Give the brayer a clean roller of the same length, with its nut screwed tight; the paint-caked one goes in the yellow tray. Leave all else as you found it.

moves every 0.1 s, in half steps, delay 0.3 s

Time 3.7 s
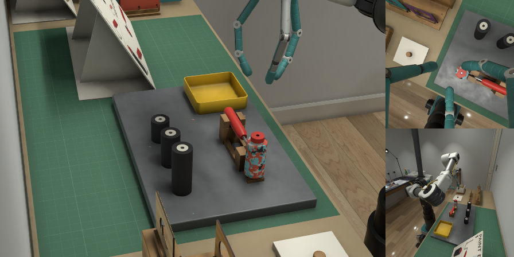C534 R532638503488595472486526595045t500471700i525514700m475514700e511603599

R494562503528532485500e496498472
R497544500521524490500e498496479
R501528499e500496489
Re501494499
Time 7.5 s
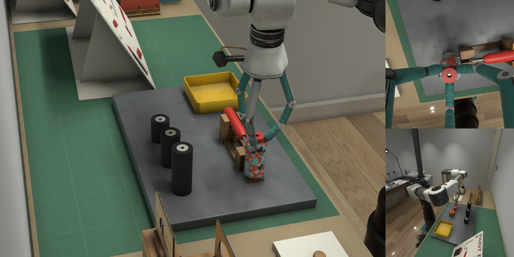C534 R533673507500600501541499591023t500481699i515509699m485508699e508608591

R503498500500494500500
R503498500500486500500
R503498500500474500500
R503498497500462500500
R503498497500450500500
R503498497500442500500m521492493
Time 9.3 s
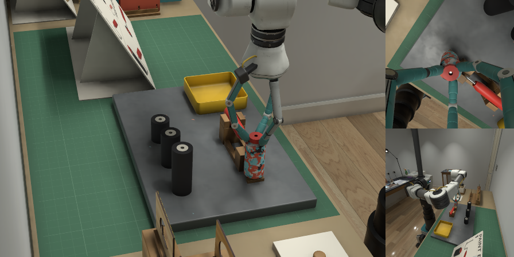C534 R533673508500600501458500591021t500483698i520507700m493511698e508613591

R500498497500498500500t500513497i479486492m509490496
R501498496500478500500t500511497i481487493m508491496e500498508
R501498496500452500500t500510497i482488493m507492497
R501498496500416500500i483488494m507492497
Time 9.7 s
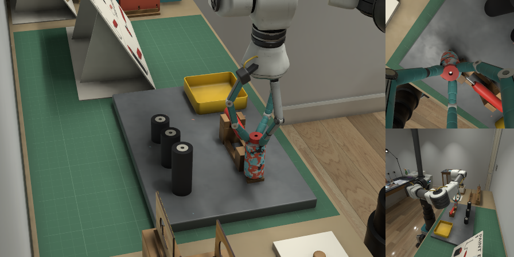C534 R533673508500600501456499590021t500483698i519508700m492510698e508613590

R501498496500386500500t500510497i485487494m507493497
R503498497500364500500m508495497
R501498499500354500500t500510497i487487494m508496497
R503498500500350500500m507497497
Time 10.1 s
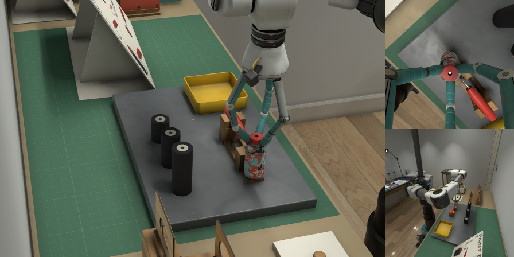C534 R533673507500600501433499575021t500482699i516509700m489508699e508613590

R503498500500350500500e499518507
R503498500500348500500
R503498500500348500500m506496498e503490508
R503498497500348500500e502490513
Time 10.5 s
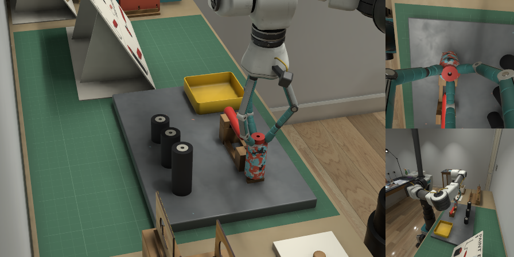C534 R533673507500600500400500508021t500482699i516509700m488508699e507616590

R503498497500348500500
R504498498500348500500
R503498500500356500500m505497499
R503498500500394500500e500510503
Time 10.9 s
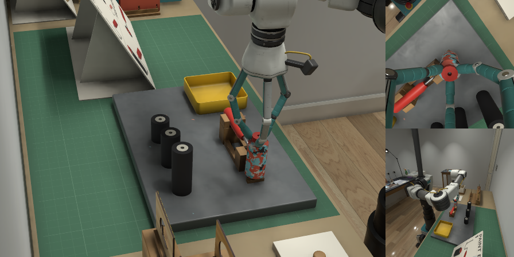C534 R533673507500600500425499434021t500482699i516509699m488508699e507616590

R503498500501436501500
R501498499501472501500t501508498i490489496m504498499
Rt500506499i492490497m503499499
hold
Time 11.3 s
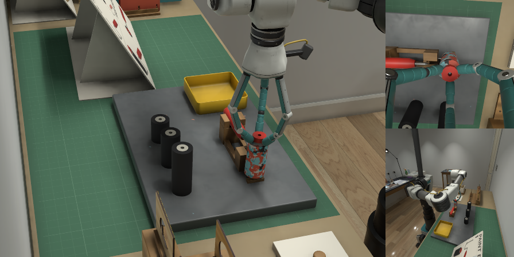C534 R533673507500600499485499401021t500482699i516510699m488508699e507618590

Rt500507498i491490496
R503498500t500506498i492492497m502499499
R503498500500502500500t500502500i497497499m501500500
R503498500500512500500t500499500i501500500m499500500
R503498500500550500500t500498500i501500500m499500500
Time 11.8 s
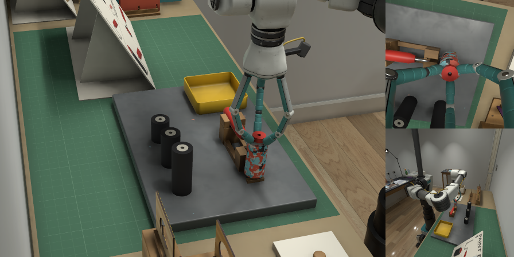C534 R533673507500600500493500400022t500481699i516510700m488508699e507617590

R503498500500592500500t500498500i502500500m498501500
R503498500500628500500t500497500i502501500m498501500
R503498497500644500500t500497500i503502500m497502500e503482506
R503498497500652500500t500498500m495503500
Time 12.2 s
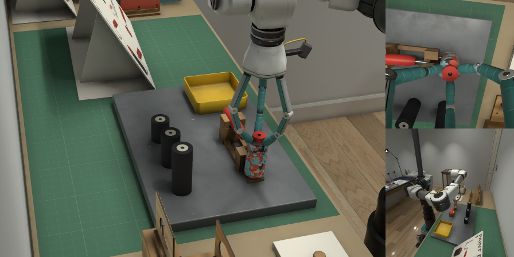C534 R533673507500600500480500402025t500480699i518510700m486509699e507617590

R503498497500654500500m495502500
R503498500500656500500
R503498500500656500500e505478510
R501498499499656501500i499500499
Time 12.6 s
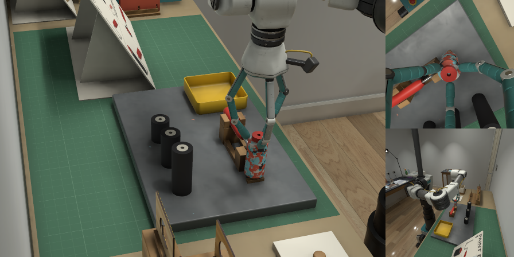C534 R533673507500600500419500442033t500477699i521512700m482511699e507615591

R503498497499654501500
R503498500500654500500
R501498499500654500500e505478510
R501498499500656500500
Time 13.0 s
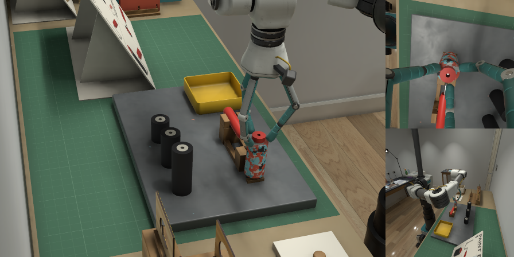C534 R533673507500600500402500520034t500477699i520512700m480512699e508611591

R501498499500656500500
R503498500500656500500
R503498500500656500500e507474510
R503498500500656500500
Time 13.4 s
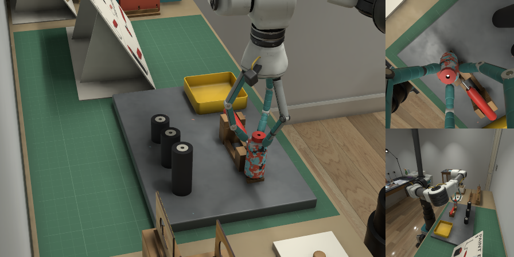C534 R532673507500600500448500585034t500477699i520512699m480512699e508608592

R503498497500656500500
R503498500500654500500
R501498499500654500500e509470508
R501498499500654500500
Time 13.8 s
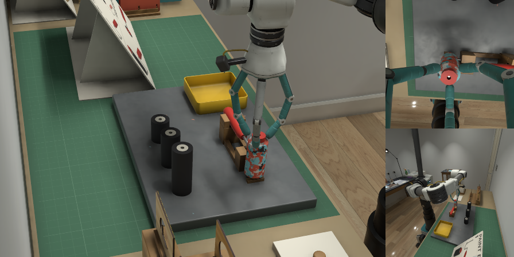C534 R533673507500600500528500596034t500477699i520512699m480512699e509604593

R501496499500656500500
R504498498500656500500
R503498500500656500500e514464505
R503498500500656500500
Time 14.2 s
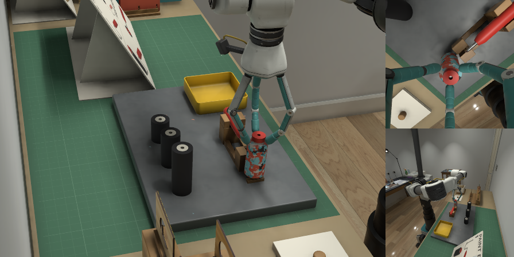C534 R532673507501600500589500546034t500477699i520512699m480512699e511599593

R503498500500656500500
R503498500500654500500
R501498499500648500500
R504498498500610500500
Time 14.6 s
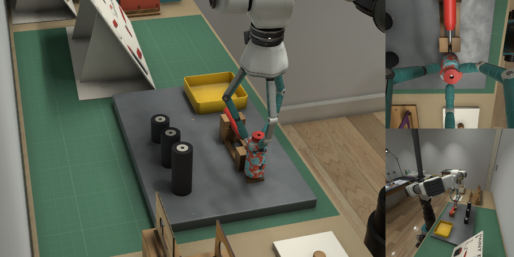C534 R533673508500600500594500465034t500477699i520512699m480512699e513594594

R503498497
hold
hold
hold
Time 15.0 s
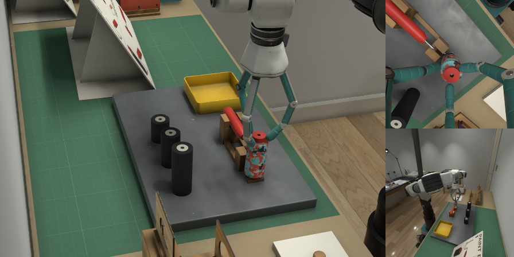C534 R533673508500600499548500412034t500477699i520512699m480512699e515589594

hold
R504498498t500502500i499499500m502499500
R507498498t500504500i497497500m504497500
Rt500504500
R506498497t500504500i496498500m504498500
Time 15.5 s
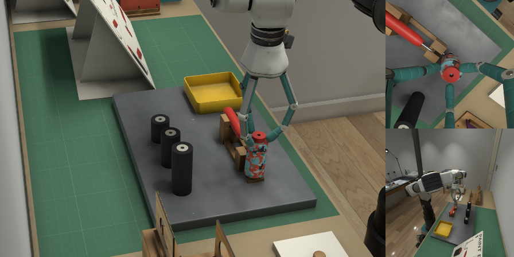C534 R533673508500600499541500409034t500477699i520512699m480512699e515588594

Rt500504500i496498500m504498500
Rt500504500i500501500m501500500
Rt500503499i495498498m505497498
Rt500507497i490494496m510494496
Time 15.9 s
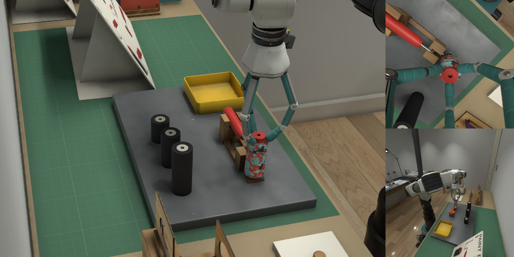C534 R533673507500600499541499409025t500482699i517509700m484509700e515588594

Rt500508497i487492496m512493496
R504498498500494500500t500506498i490495497m510495497
R504498498500456500500
R503498500500410500500e493520504
R501498499500374500500
R501498499500356500500
R501498499500348500500i492493497m511496496
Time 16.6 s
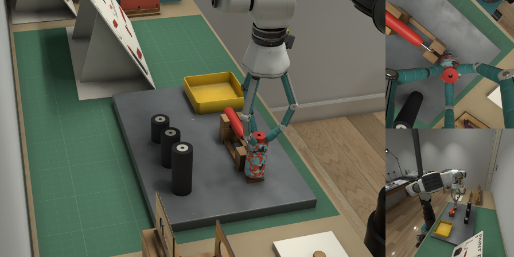C534 R533673507500600499546499411022t500483699i516509699m485508699e515588594

R501498499501346501500t500506498i491493497m512496496
R501498499501344501500t500508497i490492496m514495495
R503496500501344501500t500509497i488491495m515494495e490530499
R504498498500344500500
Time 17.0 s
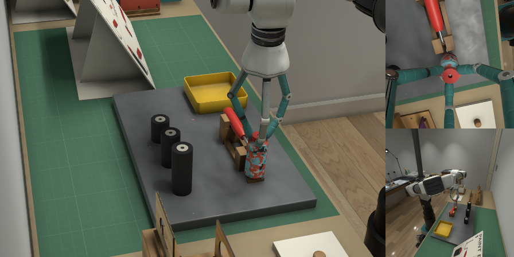C534 R533673507501600499592499461022t500483699i515510699m484508699e513593594

R503496500500346500500
R503498500500346500500
R501498499500346500500
R501498499500344500500e493528499
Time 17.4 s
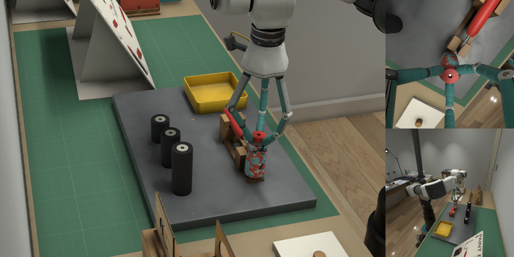C534 R533673507501600500591499541022t500484698i515509699m485508699e511598593

R503498500500344500500
R503496500500344500500
R503496500500344500500
R504498498499344501500
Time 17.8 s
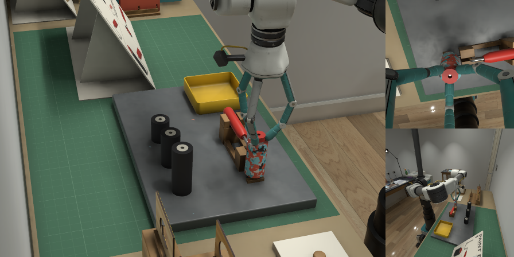C534 R533673507501600501532499595022t500483698i515509698m485508699e510603592

R503498500499344501500e496526502
R504498498500346500500
R503496500500346500500
R501496499500346500500
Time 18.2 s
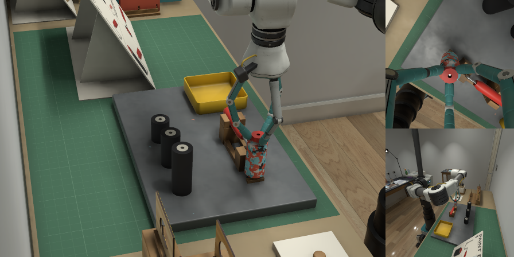C534 R533673507500600501452500588022t500483698i515508699m485508699e509607592

R501498499500344500500e497522503
R503498497500344500500
R504498498500344500500
R504498498500344500500
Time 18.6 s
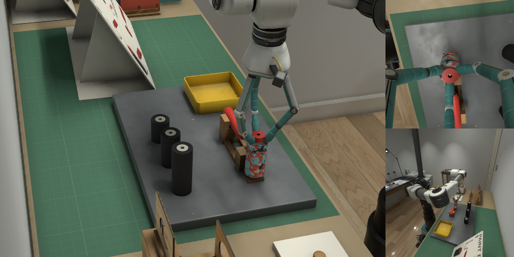C534 R533673507500600500403500525022t500483698i515509699m485508699e508611591

R501496499500344500500
R503496500501344501500e497520503
R503496497500352500500
R504498498500390500500
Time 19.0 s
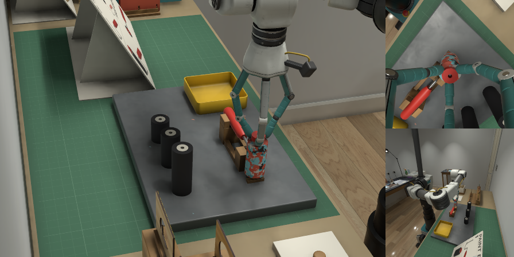C534 R533673507500600499416500446022t500483698i515509699m485508699e507615591

hold
hold
hold
hold
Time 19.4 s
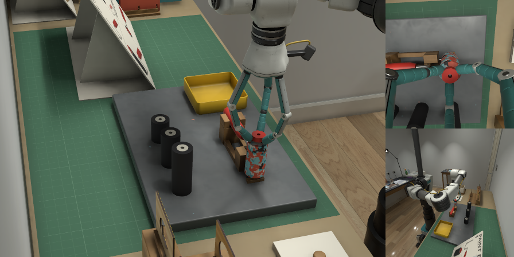C534 R533673507500600499478499402022t500483698i515509699m485508699e507618590

hold
Rt500507498i492494497m511496496
R501496499500510500500t500502499i497498499m504499499
R501496499500548500500t500499500i501500500m499500500
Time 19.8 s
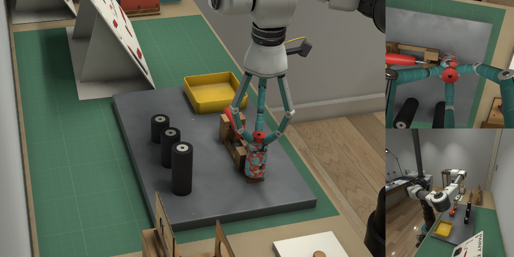C534 R533673507500600499490499401022t500483698i515509699m485508699e507618590

R501496499500592500500t500499500i501501500m499501500
R503498497501628501500t500498500i501501500m498501500e502482507
R504498498501644501500t500498500i501502500m498501500
R504498498500652500500t500498500
R501498499500654500500t500498500i502501500m497501500
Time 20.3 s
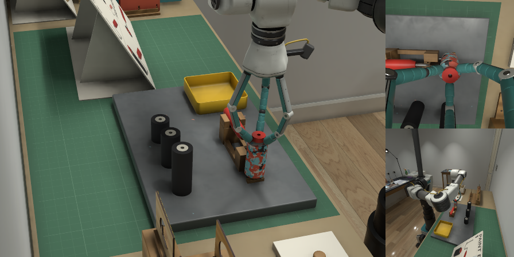C534 R533673507500600499471499404025t500482699i518509699m483509699e507618590

R501498499499654501500t500498500m498501500e505476510
R501498499500654500500t500498501i501501500
R503498497500654500500
R504498498500654500500t500499501m500501500
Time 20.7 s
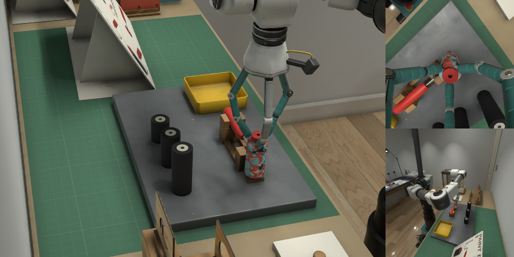C534 R533672507500600500412500452030t500479699i519511699m481510699e507614591

R503498500500654500500i501500500
R501498499500654500500e506474511
R501498499500654500500
R501498499500654500500
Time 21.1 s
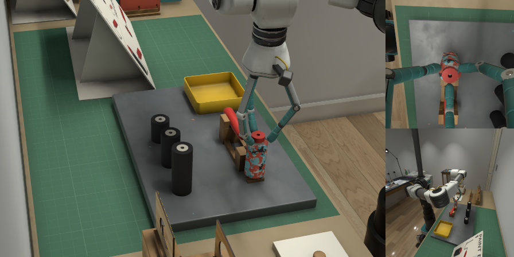C534 R533673507500600500405500531033t500477700i520512699m480511699e508611591

R501498499500654500500
R501498499500656500500
R501498499501656501500
R501498499501654501500e509468508
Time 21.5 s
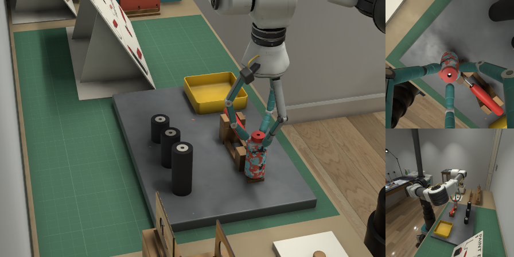C534 R533673507500600501457500590034t500477700i520511699m480512699e509607592

R503498497500654500500
R501498499500654500500
R503498500500654500500
R503498500500654500500
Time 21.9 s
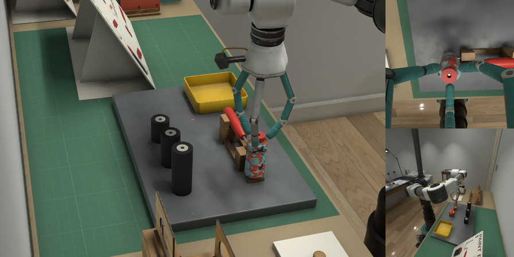C534 R533673507501600501537499593034t500477700i520511699m480512699e510603592

R504498498500654500500e512468508
R503498497500654500500
R501498499500654500500
R501498499500654500500
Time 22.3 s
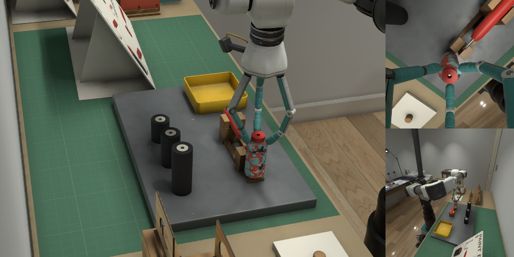C534 R533673507501600500593499536034t500477700i520511699m480512699e511598593

R501498499500654500500
R503498500500648500500e517462502
R504498498500610500500
hold
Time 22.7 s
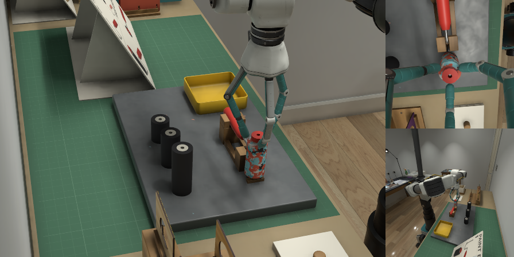C534 R533673507501600499590499457034t500477700i520511699m480512699e513593594

R501498499500528500500
hold
hold
hold
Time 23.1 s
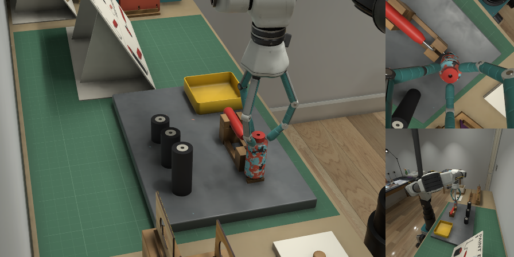C534 R533673507500600499546499411034t500477700i520511699m480512699e515588594

Rt500503500i498499501m502498500
Rt500506500i496498501m504497500
Ri496498500
Rt500506500i495497500m504498500
Rt500502499i498499499m501500499
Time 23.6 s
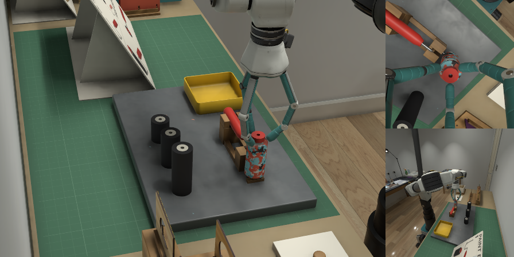C534 R533673507500600499542499409033t500477700i520511699m480512699e515587594

Rt500505498i493496498m506497498
Rt500509497i488493496m511493496
Rt500511496i485492494m514492495
R504498498500492500500
R504498498500454500500i486492495
R504496498500410500500m513492495
